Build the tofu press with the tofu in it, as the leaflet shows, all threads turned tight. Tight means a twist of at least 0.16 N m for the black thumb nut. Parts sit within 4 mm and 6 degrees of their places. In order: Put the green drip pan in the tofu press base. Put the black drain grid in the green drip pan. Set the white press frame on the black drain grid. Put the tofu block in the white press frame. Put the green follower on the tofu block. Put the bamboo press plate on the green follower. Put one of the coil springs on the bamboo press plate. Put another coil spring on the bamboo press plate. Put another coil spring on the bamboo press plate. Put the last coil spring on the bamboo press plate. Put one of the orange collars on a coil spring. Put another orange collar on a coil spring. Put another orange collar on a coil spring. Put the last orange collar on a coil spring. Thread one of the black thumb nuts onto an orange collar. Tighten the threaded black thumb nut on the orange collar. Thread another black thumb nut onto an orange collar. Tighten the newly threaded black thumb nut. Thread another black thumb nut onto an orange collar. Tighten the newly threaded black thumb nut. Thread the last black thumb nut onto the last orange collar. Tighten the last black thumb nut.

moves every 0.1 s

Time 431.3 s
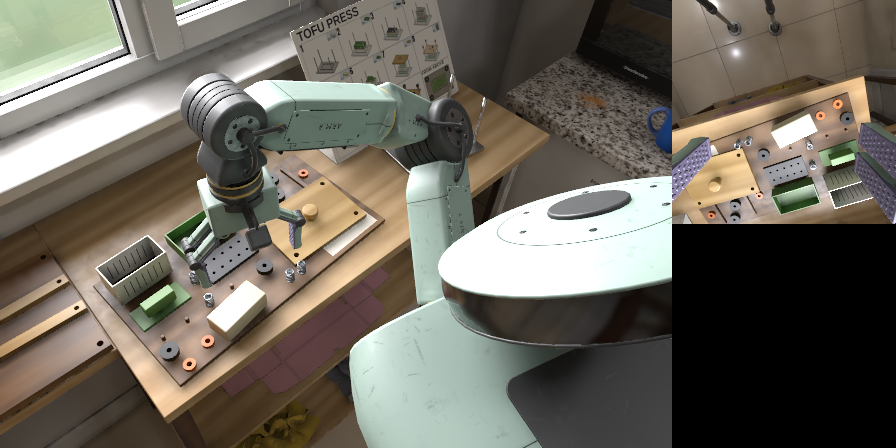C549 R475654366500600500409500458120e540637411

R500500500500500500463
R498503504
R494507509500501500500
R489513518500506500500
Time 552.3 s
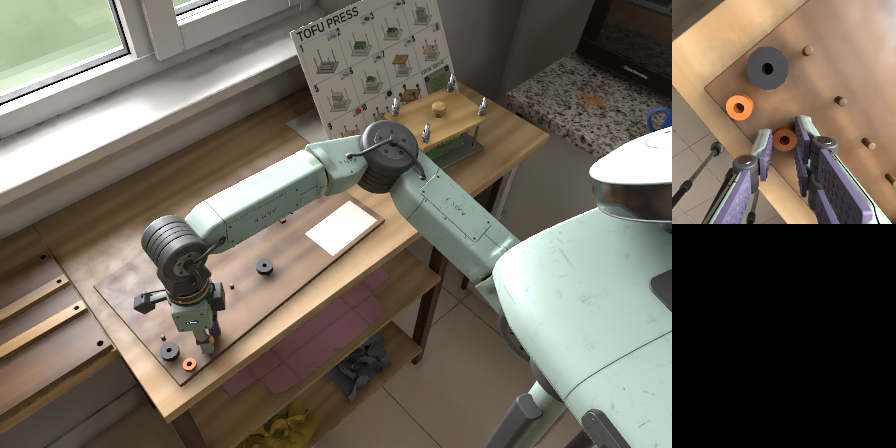C549 R449712367500600500485500599020e523656419

hold
hold
R500500500500500500495
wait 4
R501493501
R504485504
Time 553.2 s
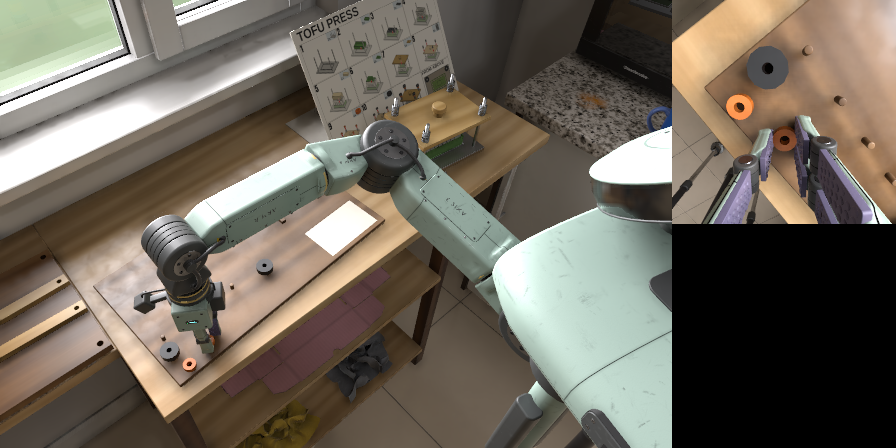C549 R450711368500600500485500599019e523656419

R513481514
R523481524
R530483531
R534485534
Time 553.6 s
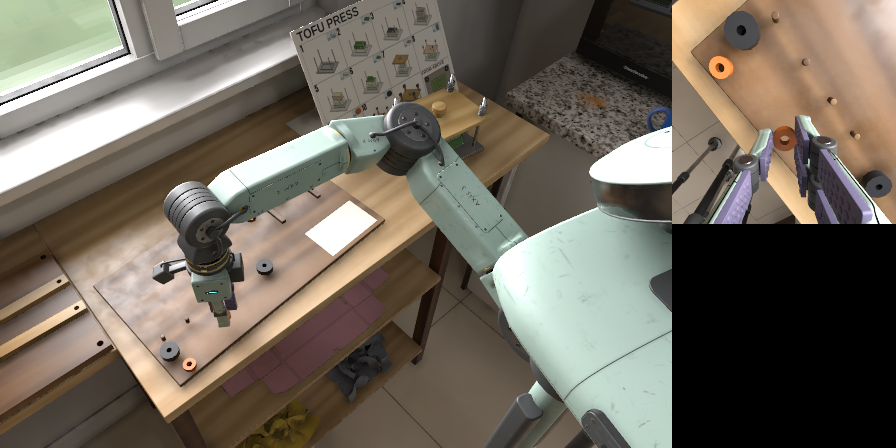C549 R459702377499600500485500599019e534651427

R535486535
R536486536
R537487537
R536487537
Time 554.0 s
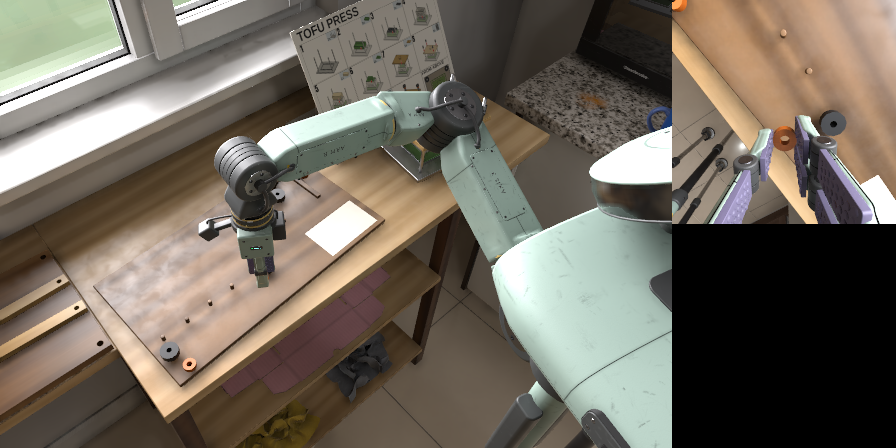C549 R474696393499600500485500599019e553649437

R535487536e540503516
R536486536
R536486537
R536486538
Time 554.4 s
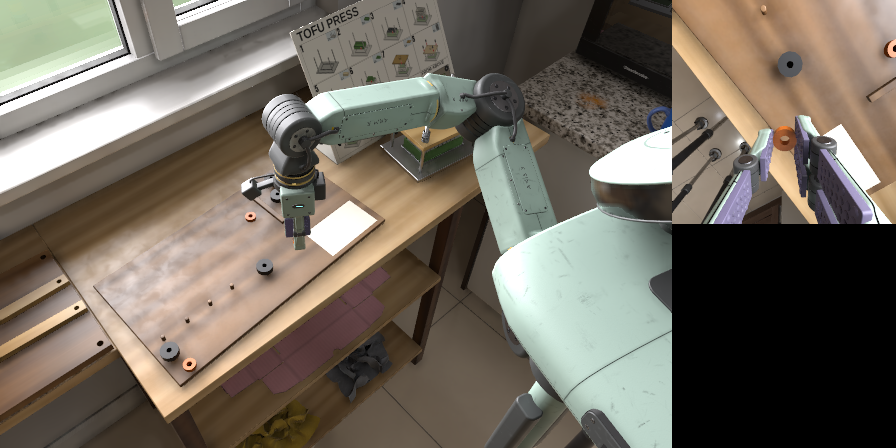C549 R490690409499600500485500599019e571650444

R536487537
R536487536
R536486536
R536486537
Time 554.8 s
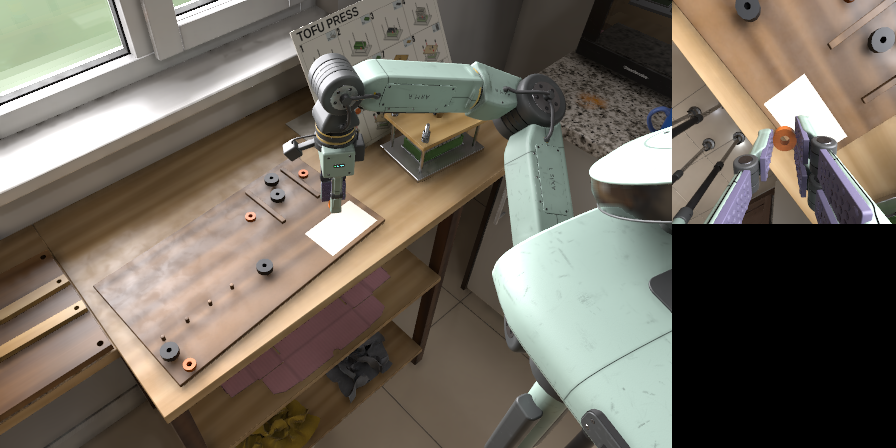C549 R505684425499600500485500599019e589651446

R535487537
R536486538e535498494
R536486536e534492490
R536486536e531495490
